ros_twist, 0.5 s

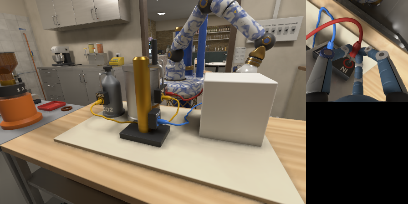R 275 371 892, 15 -33 -93, -2 94 -34, 9, tips 0 -19 147, 7 7 144, -4 8 144. Base. Camera 1049 306 1114, -84 -42 -34, -43 90 -4

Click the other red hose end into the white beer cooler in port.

twist: {linear: {x: 0.016, y: 0.011, z: -0.041}, angular: {x: -0.06, y: 0.00, z: -0.02}}
gripper: {position: 0.008}
thumb: {thumb_x: 0.000, thumb_y: 0.000, thumb_z: 0.000}
index: {index_x: -0.002, index_y: 0.002, index_z: 0.000}
middle: {middle_x: -0.002, middle_y: -0.002, middle_z: -0.001}
cmd_vel: {linear: {x: 0.000, y: 0.000}, angular: {z: 0.000}}
